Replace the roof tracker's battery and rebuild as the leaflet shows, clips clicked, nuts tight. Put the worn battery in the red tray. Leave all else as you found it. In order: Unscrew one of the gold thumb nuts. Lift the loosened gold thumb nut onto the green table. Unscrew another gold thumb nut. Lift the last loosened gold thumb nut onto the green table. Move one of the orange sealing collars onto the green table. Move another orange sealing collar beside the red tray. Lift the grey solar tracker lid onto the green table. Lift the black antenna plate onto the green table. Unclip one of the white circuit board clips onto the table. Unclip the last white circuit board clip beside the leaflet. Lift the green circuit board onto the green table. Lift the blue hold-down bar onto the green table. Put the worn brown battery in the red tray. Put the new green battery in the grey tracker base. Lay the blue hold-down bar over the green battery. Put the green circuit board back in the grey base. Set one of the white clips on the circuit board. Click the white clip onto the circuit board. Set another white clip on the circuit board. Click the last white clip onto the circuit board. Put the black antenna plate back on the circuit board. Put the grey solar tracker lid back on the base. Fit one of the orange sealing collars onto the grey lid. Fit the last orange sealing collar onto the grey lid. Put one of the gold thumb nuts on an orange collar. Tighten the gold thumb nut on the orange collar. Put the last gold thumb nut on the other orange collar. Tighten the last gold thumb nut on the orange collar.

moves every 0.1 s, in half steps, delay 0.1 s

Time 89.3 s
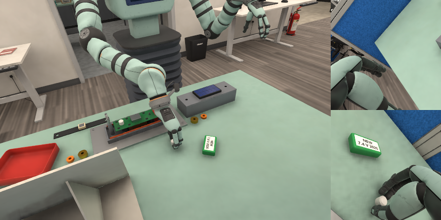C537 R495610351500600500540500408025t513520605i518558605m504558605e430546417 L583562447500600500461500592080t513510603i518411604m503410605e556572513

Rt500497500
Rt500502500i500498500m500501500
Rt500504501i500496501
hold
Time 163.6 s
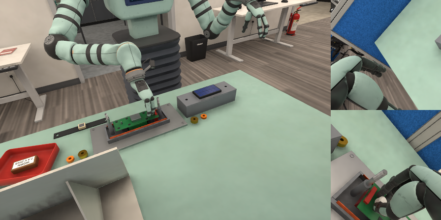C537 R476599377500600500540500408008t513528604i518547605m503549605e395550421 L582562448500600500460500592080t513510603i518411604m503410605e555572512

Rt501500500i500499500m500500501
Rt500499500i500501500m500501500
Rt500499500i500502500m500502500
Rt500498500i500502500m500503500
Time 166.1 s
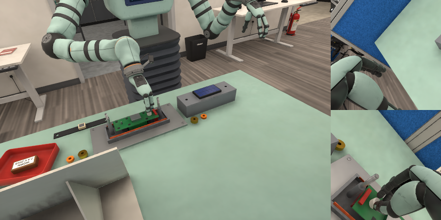C537 R475595377500600500540500408005t513531605i518547605m503548605e394549420 L582562448500600500460500592080t513510603i518411604m503410605e555572512

R499500502t501510496i499493497m500496498
R499506502t501512495i499491496m500496498
R501510503t500497501i500502501m500501501
R501510503
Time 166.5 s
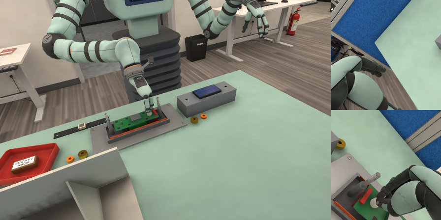C537 R475596377500600500540500408000t512537602i517544604m503544604e394549420 L582562448500600500460500592080t513510603i518411604m503410605e555572512

R498514504
R498520504m500503502
Ri501504501
R498520504m500504502
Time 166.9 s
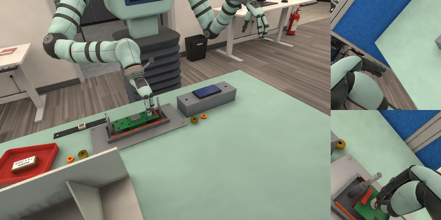C537 R475596377501600499540499408000t512533604i517543604m504544604e394549421 L582562448500600500460500592080t513510603i518411604m503410605e555572512

Ri501505502m500505503
Ri501506502m500506503
Ri501507503
R498512504t500492500i501514502m499514503
R499500502t500485500i501522502m499522503
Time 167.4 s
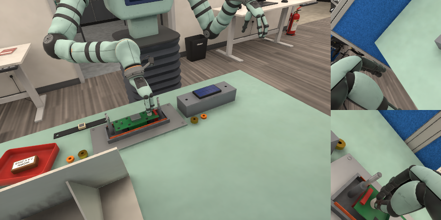C537 R475596377501600499540499408000t513533604i518543604m504544604e394549421 L582562448500600500460500592080t513510603i518411604m503410605e555572512

R500484500t500486500i501526501m500525502
R501466498t500492500i500513500m500513500
R499466502i499499499m500499499
R497480505i499494500m500493499
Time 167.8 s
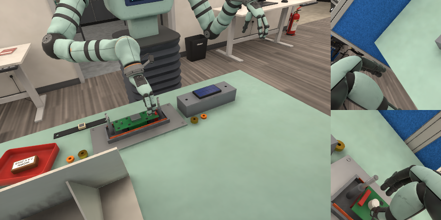C537 R476593376500600500540500408036t513519604i518567605m503567606e394548420 L582562447500600500460499592080t513510603i518411604m503410605e555573512

Ri500495500
hold
Rm500499500
Ri500499500
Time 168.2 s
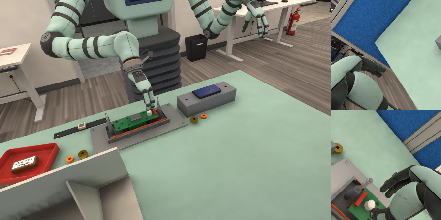C537 R475591377500600500540500408031t513518604i518561605m503561605e394548419 L582562448500600500460500592080t513510603i518411604m503410605e555572512

hold
R501498503
hold
hold
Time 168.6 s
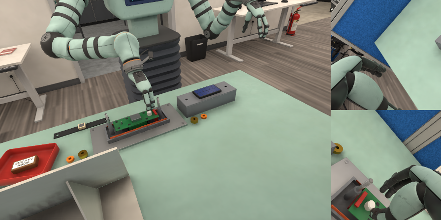C537 R475591377500600500540500408030t513518604i518560605m503560605e394548419 L582562448500600500460500592080t513510603i518411604m503410605e555572512

hold
R491500486
R482506466
R471512444
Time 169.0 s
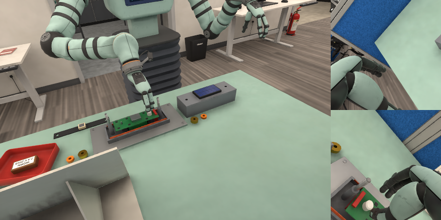C537 R474592375500600500540500408030t513518604i518560605m503560605e394547419 L582562448500600500460500592080t513510603i518411604m503410605e555572512

R461514425
R455516413
R455516410
R454516412e514478482
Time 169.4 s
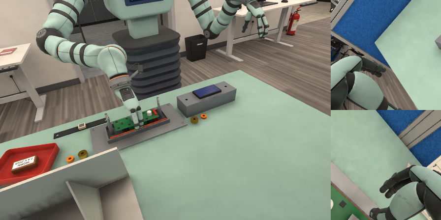C537 R466596357500600501540501409030t513518604i518560605m503560605e393544417 L582562448500600500460500592080t513510603i518411604m503410605e555572512

R456516416498502499500
R461512428
R470510441
R479506459
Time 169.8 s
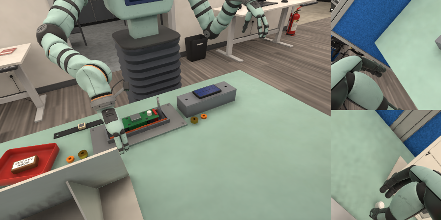C537 R457600339500600501540501408030t513518604i518560605m503560605e397540414 L582562448500600500460500592080t513510603i518411604m503410605e554572513

R486502475
R492500489
hold
hold
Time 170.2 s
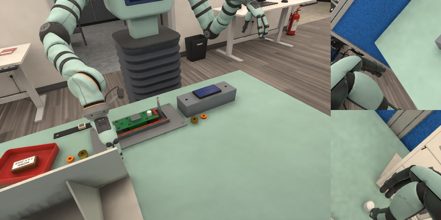C537 R455601334500600500540500408030t513518604i518560605m503560605e401539412 L582562448500600500460500592080t513510603i518411604m503410605e554572513

hold
R501510503
R501524503
R501534503
R501536503
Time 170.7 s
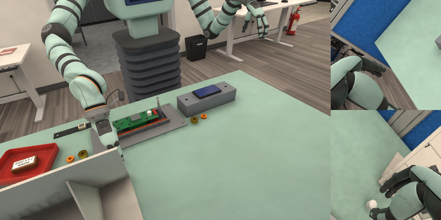C537 R455604334500600500540500408030t513518604i518560605m503560605e403540413 L582562448500600500460500592080t513510603i518411604m503410605e554572513

R501520503
hold
hold
hold
hold
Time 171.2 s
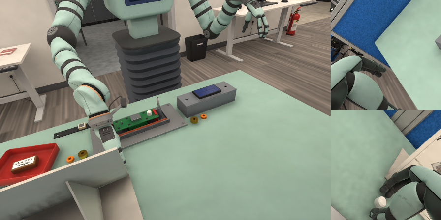C537 R455609334500600500540500408030t513518604i518560605m503560605e405542413 L582562448500600500460500592080t513510603i518411604m503410605e554572513

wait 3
Rt500505500i500495500m500495500
R498496504
Ri500495500m500495500
Rt500504500i500495500m500495500
Rt500504500i500495500m500495500
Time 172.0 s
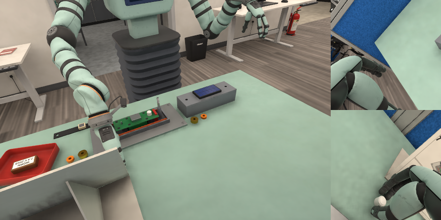C537 R455609334500600500540500408021t513522604i518555605m503556605e405542413 L582562448500600500460500592080t513510603i518411604m503410605e554572513

Rt500504500i500495500m500495500
Rt500504500i500495500m500495500
Rt500504500
Rt500502499i500498499m500500499
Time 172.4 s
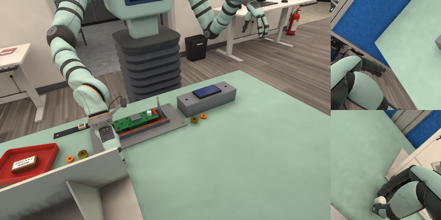C537 R455609334500600500540500408011t513526605i518550606m503550605e405542413 L582562448500600500460500592080t513510603i518411604m503410605e554572513

Rt500506498i499496498m500499499
Rt501510496i499494497m500498498
Rt501510497m500497499
R501490503t501506498i500496499m500498499
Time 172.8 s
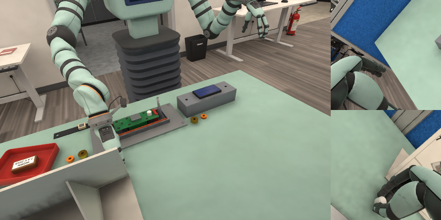C537 R455609334500600500540500408009t513528604i517549605m503550605e405542413 L582562448500600500460500592080t513510603i518411604m503410605e554572513

R501482503
R499466511t500505499
R496446525
R496440546
